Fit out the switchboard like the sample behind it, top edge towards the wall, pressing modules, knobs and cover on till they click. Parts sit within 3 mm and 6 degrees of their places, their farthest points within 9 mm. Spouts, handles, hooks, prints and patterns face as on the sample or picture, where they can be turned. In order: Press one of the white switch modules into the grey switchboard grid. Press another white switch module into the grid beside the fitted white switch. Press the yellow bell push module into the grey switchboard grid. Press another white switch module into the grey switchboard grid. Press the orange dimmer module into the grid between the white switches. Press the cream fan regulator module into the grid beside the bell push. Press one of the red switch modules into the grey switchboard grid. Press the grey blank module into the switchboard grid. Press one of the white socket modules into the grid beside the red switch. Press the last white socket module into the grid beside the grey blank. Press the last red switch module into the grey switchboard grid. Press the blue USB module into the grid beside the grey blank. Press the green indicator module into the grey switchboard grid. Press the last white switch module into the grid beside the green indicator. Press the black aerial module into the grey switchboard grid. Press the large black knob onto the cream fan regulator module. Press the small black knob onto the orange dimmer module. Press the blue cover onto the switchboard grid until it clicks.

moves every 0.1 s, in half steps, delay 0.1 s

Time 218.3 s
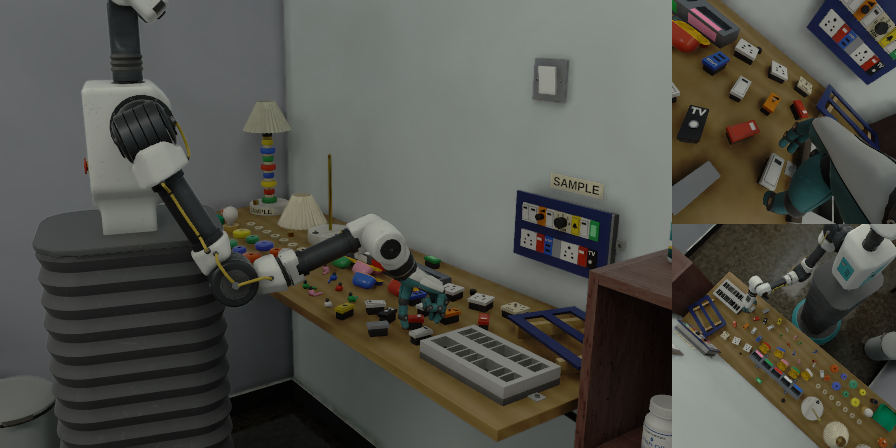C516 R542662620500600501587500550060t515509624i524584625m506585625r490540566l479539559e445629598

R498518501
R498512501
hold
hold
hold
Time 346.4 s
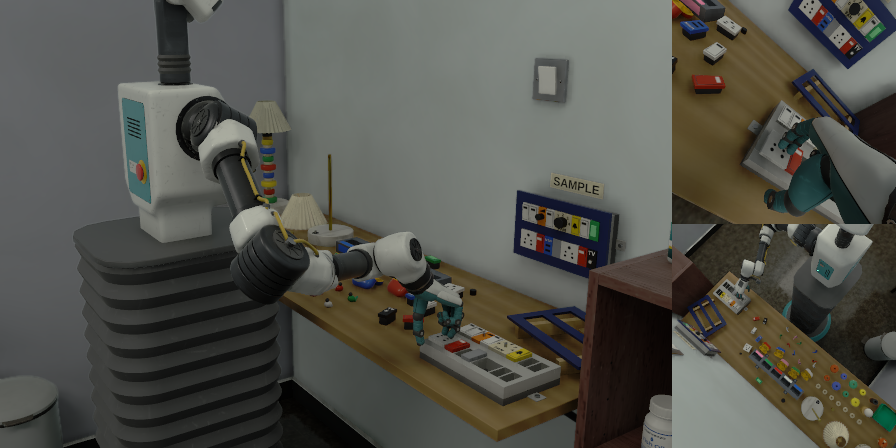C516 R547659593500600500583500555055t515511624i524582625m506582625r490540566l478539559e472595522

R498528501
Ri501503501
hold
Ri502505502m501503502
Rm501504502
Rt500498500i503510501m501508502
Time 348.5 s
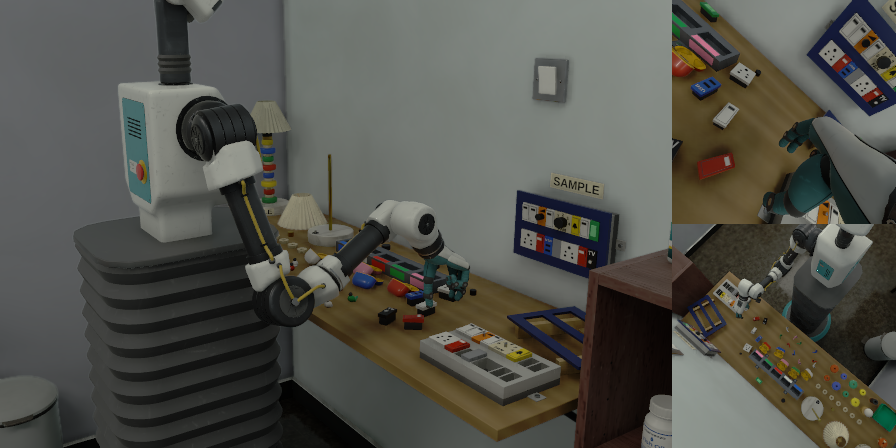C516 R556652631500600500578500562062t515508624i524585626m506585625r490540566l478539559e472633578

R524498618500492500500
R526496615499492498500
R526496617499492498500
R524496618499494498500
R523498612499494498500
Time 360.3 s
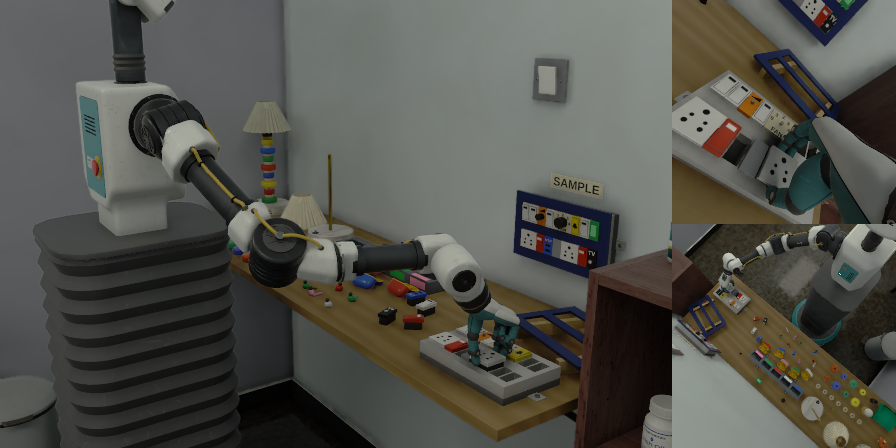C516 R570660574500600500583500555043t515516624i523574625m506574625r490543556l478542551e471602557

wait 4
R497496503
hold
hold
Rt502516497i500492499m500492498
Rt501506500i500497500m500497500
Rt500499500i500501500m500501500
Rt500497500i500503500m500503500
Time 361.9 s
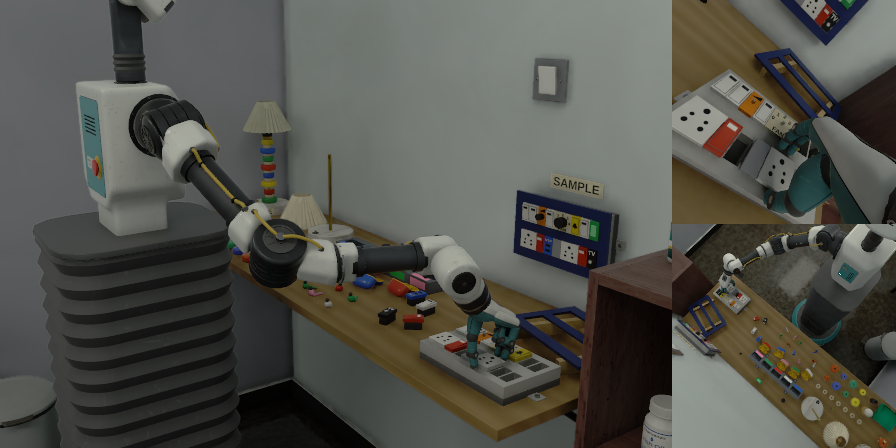C516 R570661574500600500583500555056t515510624i524581625m506582626r490542558l478541552e471602558

R496478501t500501500l500499504
R496462499r500499505
R481468485r500500502
R464484469r500500501l501500502
R461496466r500500501
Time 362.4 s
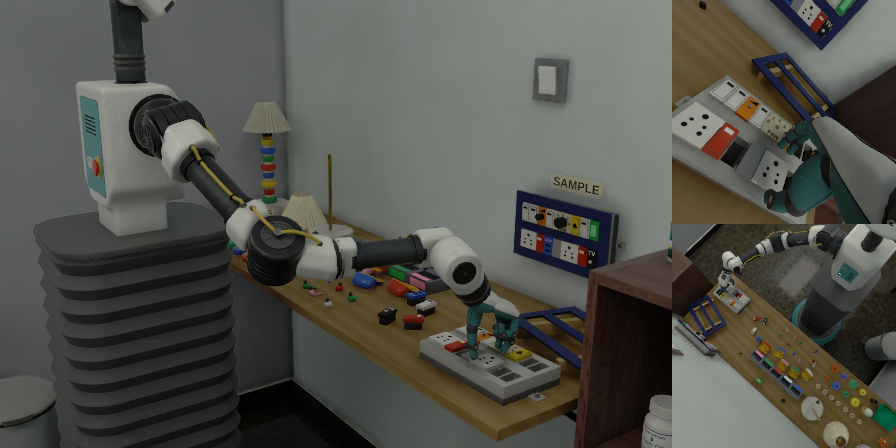C516 R569656573500600500583500555056t515511624i524582625m506582626r490540565l478539559e470599553

R472496475
R485502490
R494506500
R496514501
R498520501
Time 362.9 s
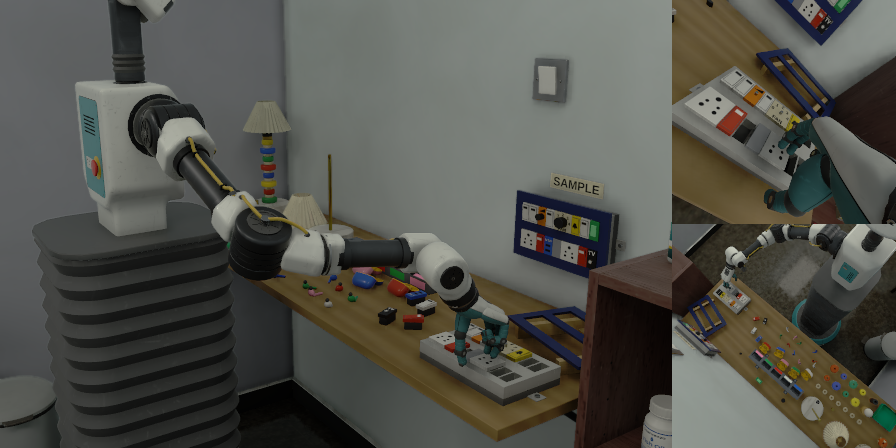C516 R563657567500600500583500555056t515511624i524582625m506582626r490540566l479539560e465593545

R498524501
R497526503
R494526502
Rm500503501
Ri500503501m500503501
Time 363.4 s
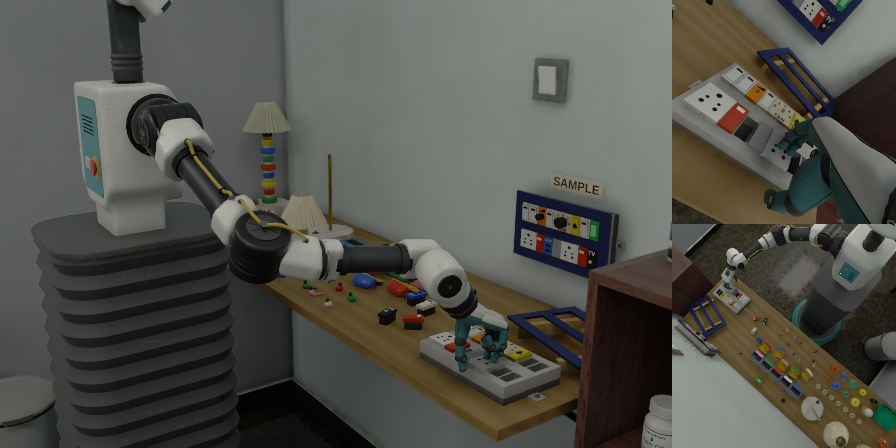C516 R564659568503600501583497556054t515511624i524580625m506580625r490540566l479539560e466596547

Rm500504501
Ri500504501
R494516500t500497500i500508501m501509501
R494500500i500510501m501510501
R496484501i500510501m501510501
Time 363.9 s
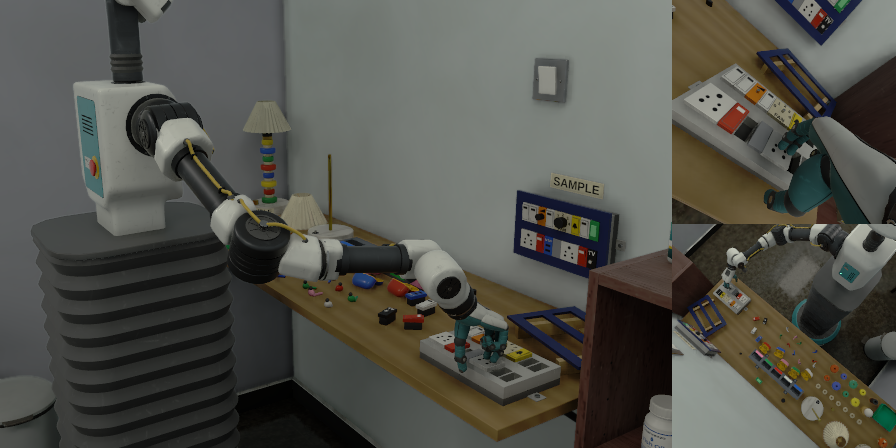C516 R564659567502600502583497556056t515510624i523581625m506582625r490540566l479539560e466596547

R499474502t500499500i501509500
R496464514499502502500i500500499m500501500
R486460531498508501500i500496500m499496500
R477464557498514501500
R468478582498522501500i500497500m500496500
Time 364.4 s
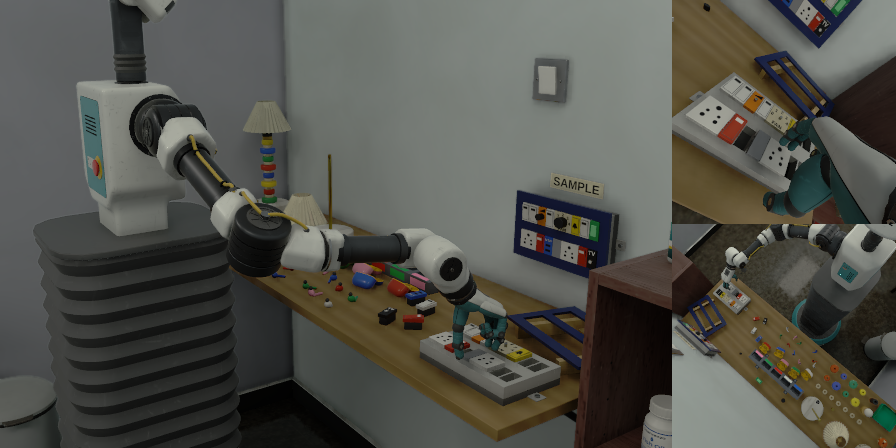C516 R563653571500600500585500552064t515508624i524587626m506588626r490540566l479539560e465591542

R465490600500526500500
R465496606502528499500
R467496606500528500500
R466498604500530500500
R467496606500530500500
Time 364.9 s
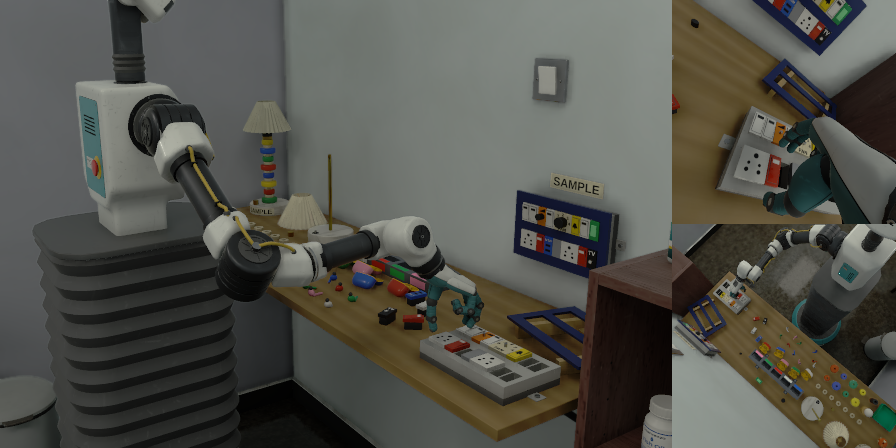C516 R554652596500600500595500532062t515508624i524585625m507585626r490540566l479539560e459605549

R467496606500528500500
R467496606500528500500
R464500604498528501500
R466502602498526501500
R468506595498524501500
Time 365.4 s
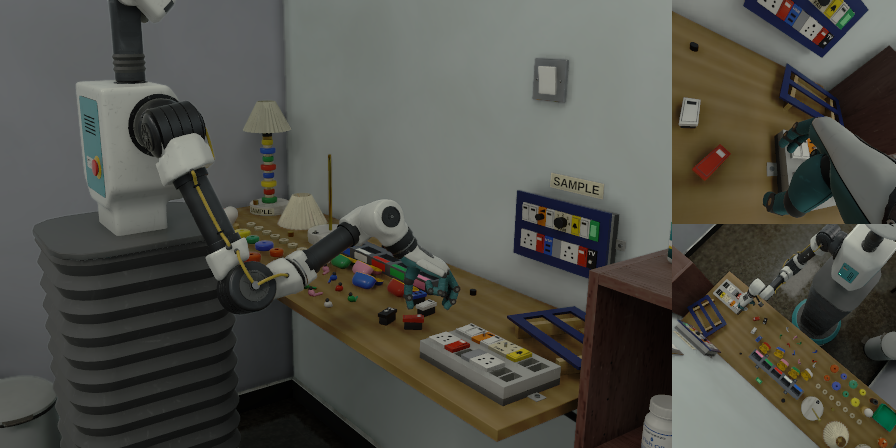C516 R546651622500600500600500507062t515508624i524585625m507585626r490540566l479539560e454628583

R473516583500522500500
R477532563500518500500
R485536540500512500500
R491526519
R497510505
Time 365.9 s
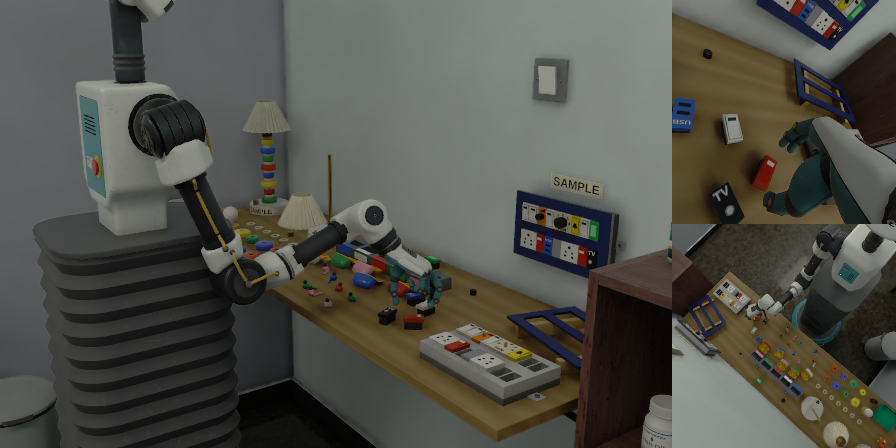C516 R540658639500600500600500491062t515508624i524585625m507585626r490540566l479539560e446633610

hold
hold
hold
R497512503
R497528503499498498500
R497534503
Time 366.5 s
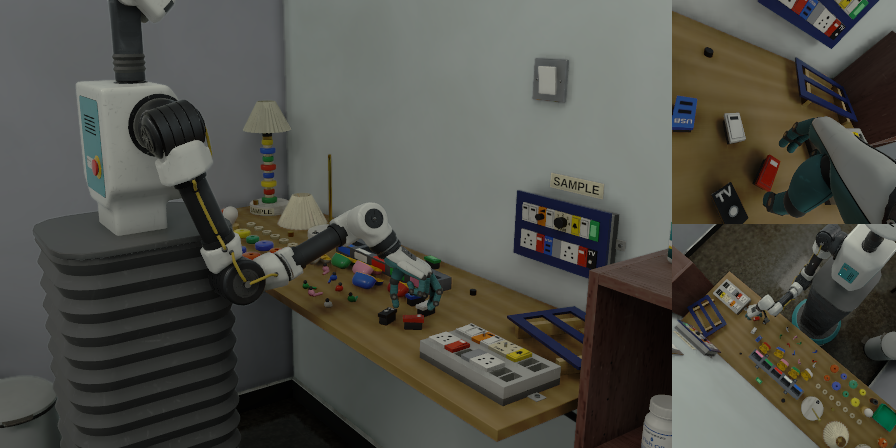C516 R540660639500600500600500491062t515508624i524585625m507585626r490540566l479539560e445633611

R498528501
R498518501
R498512501
hold
hold
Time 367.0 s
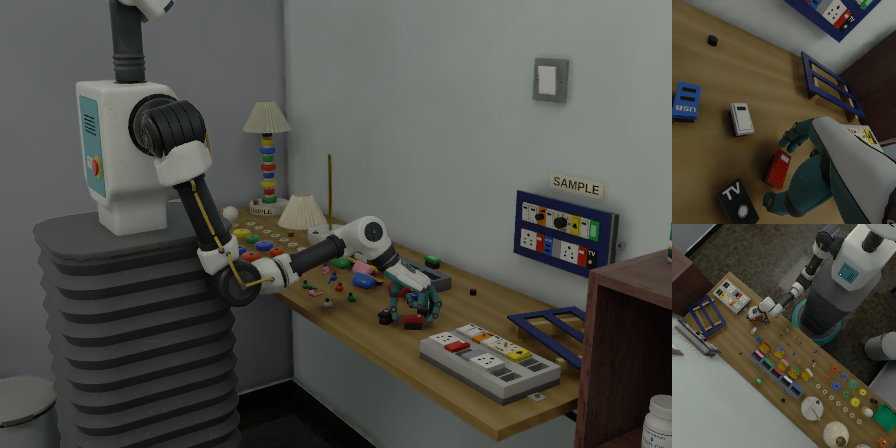C516 R540667639500600500600500492062t515508624i524585625m507585626r490540566l479539560e443634610

hold
Rt500505500i500495500m500495500
hold
Ri500495500m500495500
Rt500504500i500495500m500495500
Rt500504500i500495500m500494500
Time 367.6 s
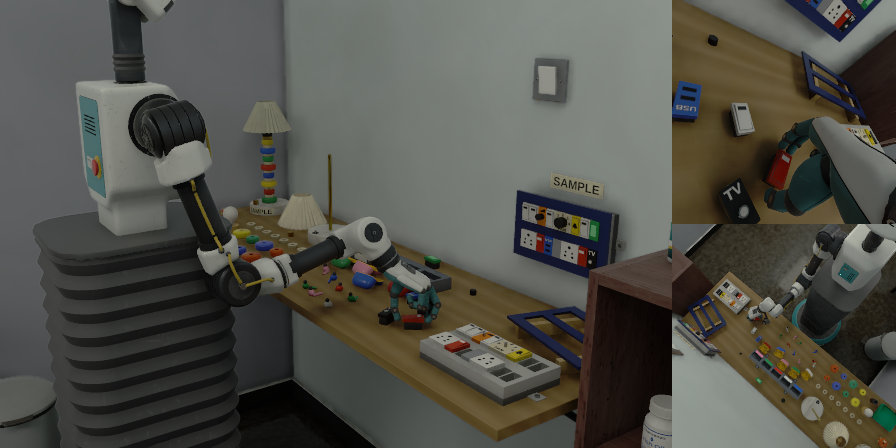C516 R540667639500600500600500492053t515513624i524580625m507581626r490540566l479539560e443634610

Rt500504500i500495500m500494500
R498498501t500504500i500495500m500494500
Rt500501500i500499500m500499500
Rt500508499i500497499m500497498r500500499l500501499
Rt501516498i499494499m499494498r500500497l500500497
Rt501520496i499492498m499491497l501500497
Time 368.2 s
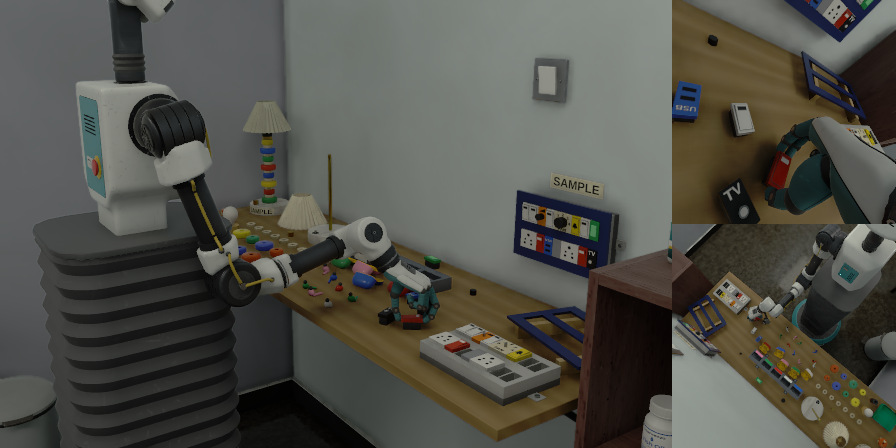C516 R540667639500600500600500492045t515515625i524575625m507575626r490540566l479539560e443634610

Ri499492499r500500497l501500497
R498486501t501519496i499490498m500489497r500500497l501501497
R498470501r500500497
R499448502r500500497l500500498
R499430502r500500497l500500498
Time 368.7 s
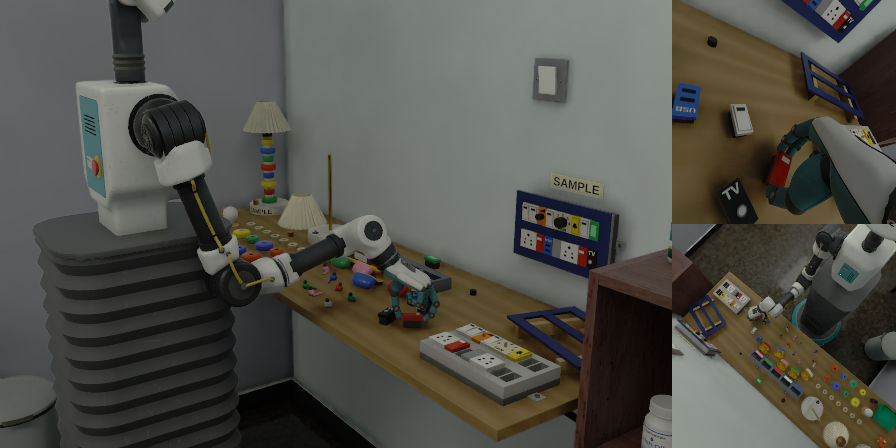C516 R540665639500600500600500492043t515517624i523575625m506575625r490540561l479540555e443634610

R503428491500498500500
R512442469498492501500r500501497l500501498
R526462440500484500500
R540480415500478500500
R545490397500474500500
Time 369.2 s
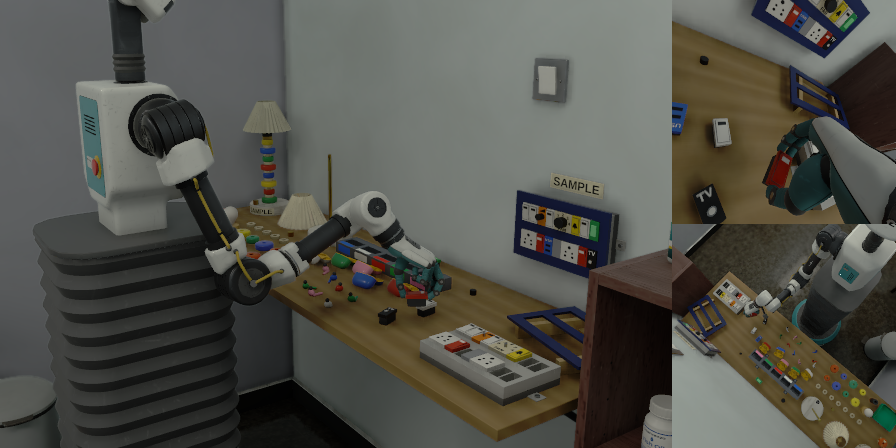C516 R543651633500600500600500497043t515517624i523575625m506575625r491541557l479540552e450632604

R548494394500474500500r499501499l500501499
R546496395500472500500
R547496397500472500500
R547496397500472500500
R547496397502474499500r500501499
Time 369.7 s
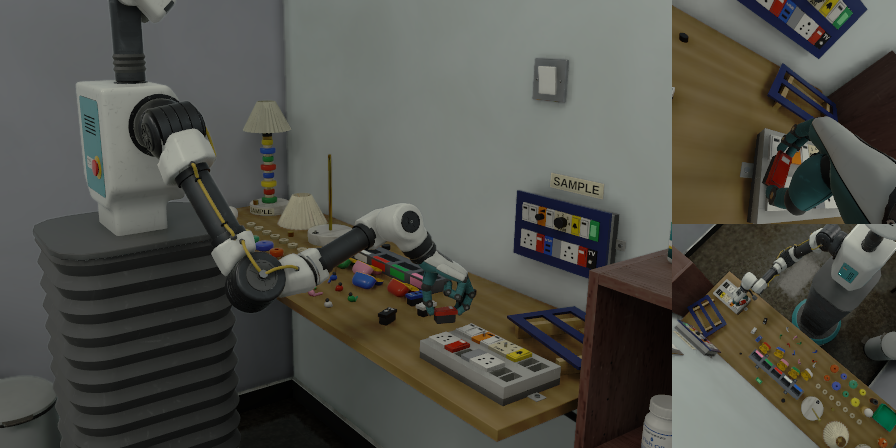C516 R555650606500600499598500521043t515517624i523575625m506575625r490542556l478541551e460619568

R547496398502474499500
R548496396500474500500
R547496398500474500500
R543500406500476500500
R537508420499478498500
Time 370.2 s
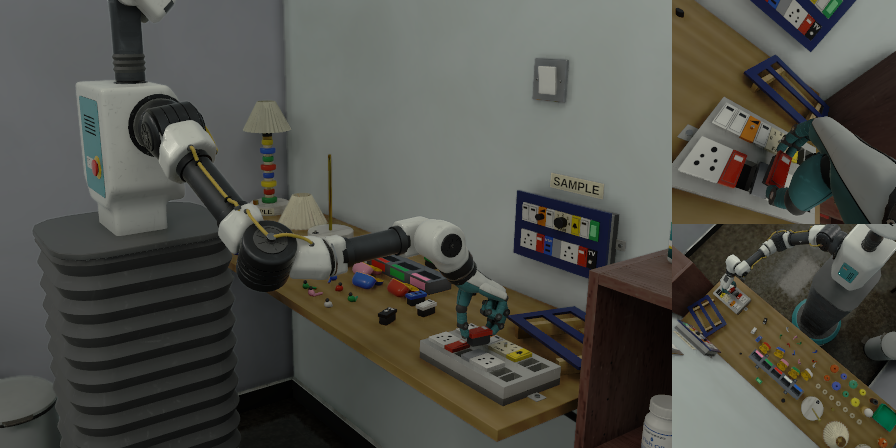C516 R568650580500600500590501543043t515517624i523575625m506575625r490543556l478541551e468601552

R526518440499484498500
R514520464500490500500
R502512487500494500500
R498500499
hold
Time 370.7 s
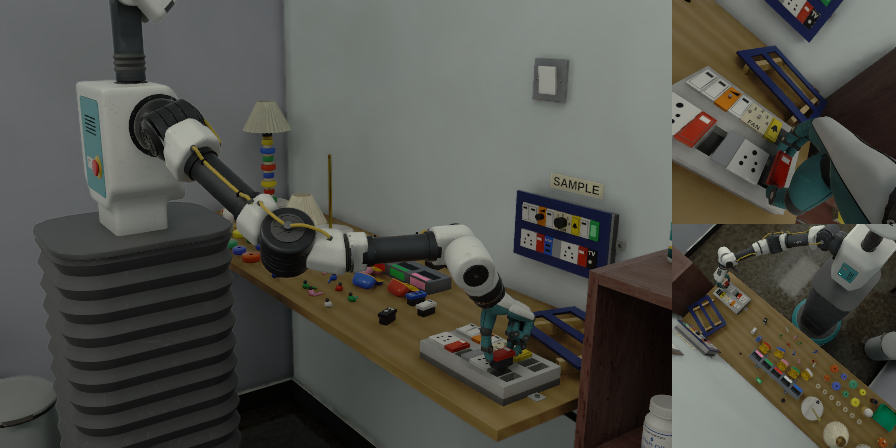C516 R575654566500600500584500554043t515517624i523575625m506575625r490543556l478541551e476597558

hold
hold
hold
R497498503
R499502504
R499506504
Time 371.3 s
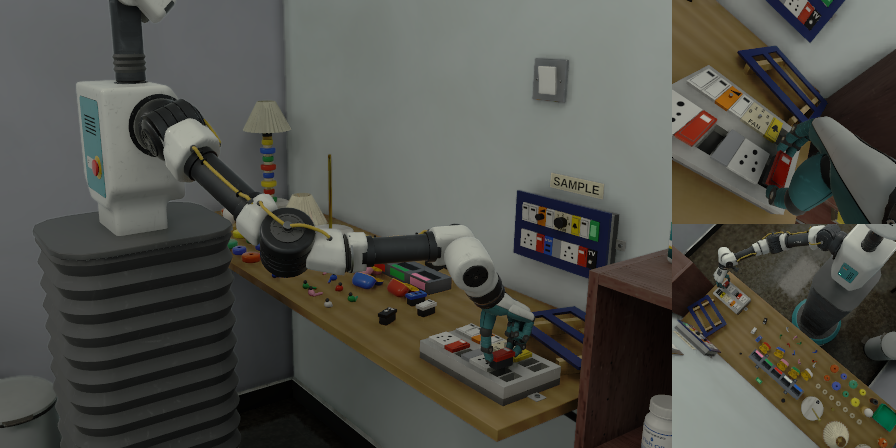C516 R575655566500600500584500554043t515517624i523575625m506575625r490543556l478541551e476597558

R497508505
R497508503
R496508501
R496508501
R496508501
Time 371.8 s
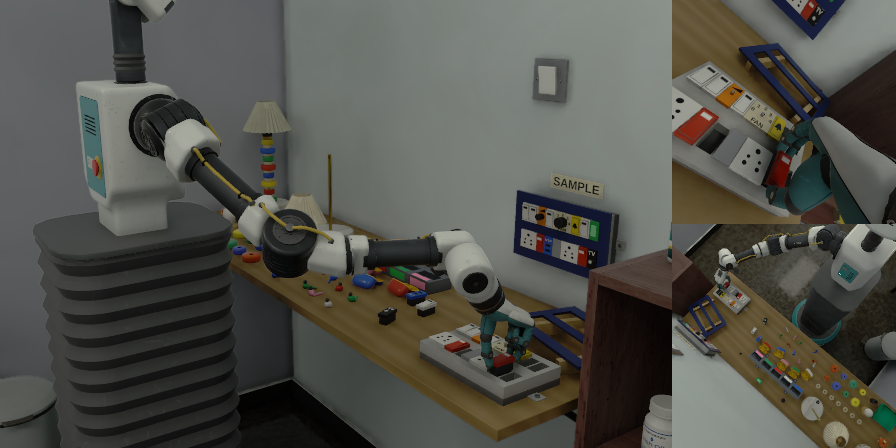C516 R575658566500600500584500554043t515517624i523575625m506575625r490543556l478541551e476599560

R496508501
R496508501
R497506503
hold
R496504501
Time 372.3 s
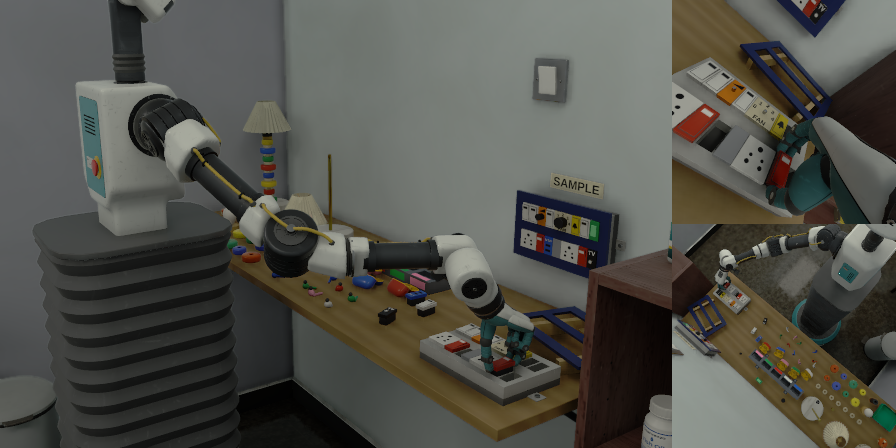C516 R575660566500600500584500554043t515516624i523574625m506574625r490543556l478541551e477599562

R496502501
hold
R497496503
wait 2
Rt500520497i500491499m500491498
Rt500516497i500493499m500493498
Rt500506500i500497500m500497500
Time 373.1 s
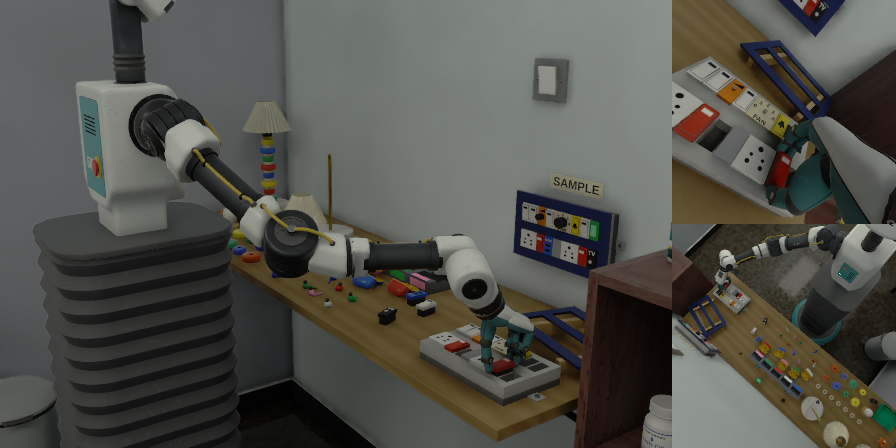C516 R575660566500600500584500554043t515516624i524574625m507574625r490543556l478541551e477599562

Rt500499500i499501500m500501500
Rt500497500i499503500m500503500
Rt500496500i500505500m500505500
Rt500496500i500506500m500507500r500498503l501498502
Rm500505500r500498506l500498505
Rt501500500i500503500r500499505l500499504
R496492501r500500503l500499503
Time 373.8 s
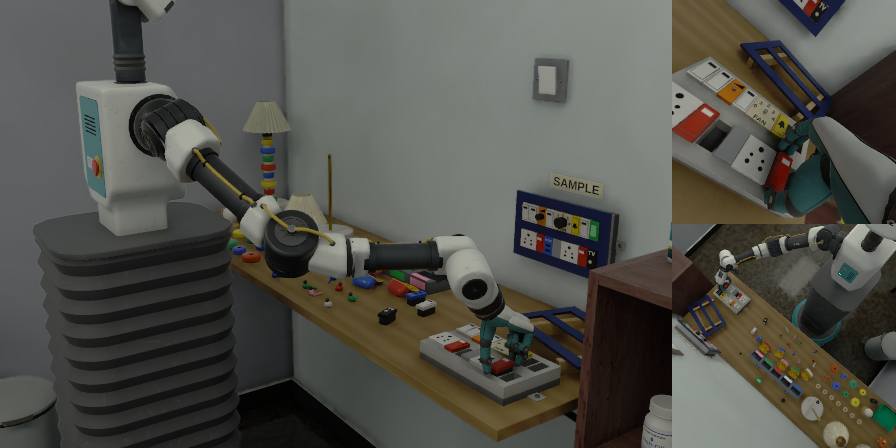C516 R575660566500600500584500554055t515511624i523581625m507581625r490541558l479540553e477599562

R496476499t500501500r500501504l500500502
R498458501
R515460510503500495500l501500502
R535478521506502492500r500500502l501500502
R540492524506500492500r500499501
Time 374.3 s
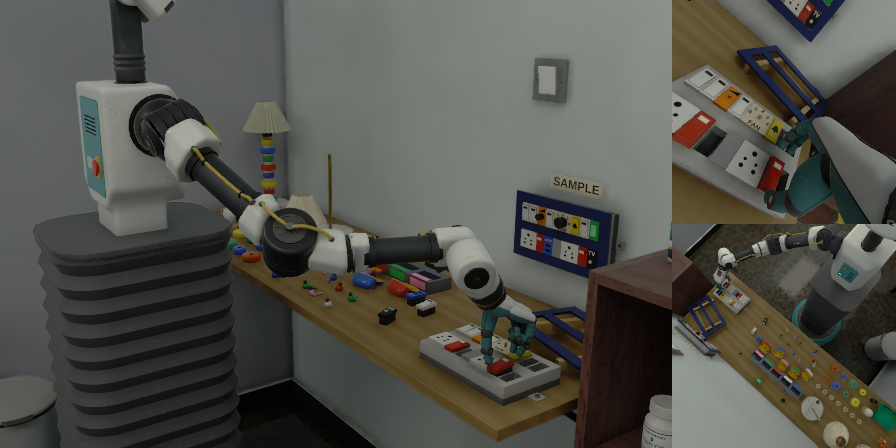C516 R576655567501600501584499554056t515511624i523582625m507582625r490541564l478539557e477598560

R529498521504500493500r500499501l500500502
R514500513501500496500r500499501
R501506504
R494512502
R492522502
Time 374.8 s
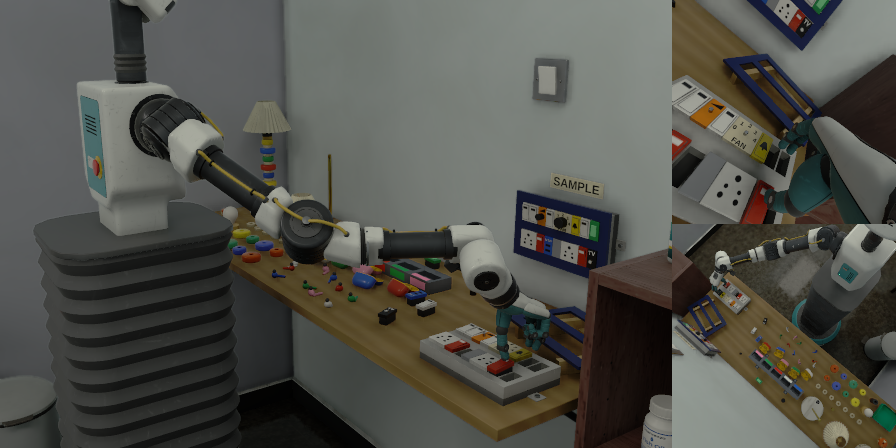C516 R584655570506600504584493554056t515511624i523582625m507582625r490540566l479539560e484596570

R492530502
R494534502
R492534502
Rt500498501
hold
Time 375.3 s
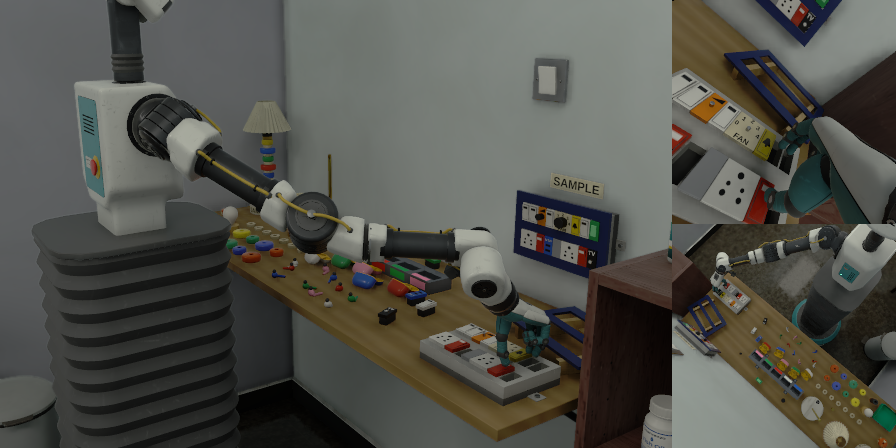C516 R584658570506600503584493554054t515512624i523582625m507582625r490540566l479539560e488594574

R492526502
Rt500497501
R493518504t500493501i500503500m500503500
R493500504t500492501
R493488504t500491501
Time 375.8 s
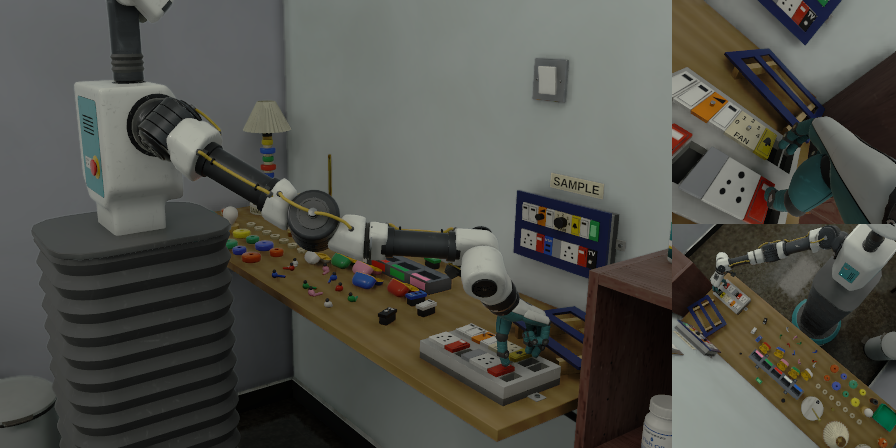C516 R584658570505600503584494554054t515514624i523582625m507582625r490540566l479539560e488593575

R494480502t500491500
R493474506501500498500t500498500
R488474516t500502499
R485478525t500504499
R484478530500500500500
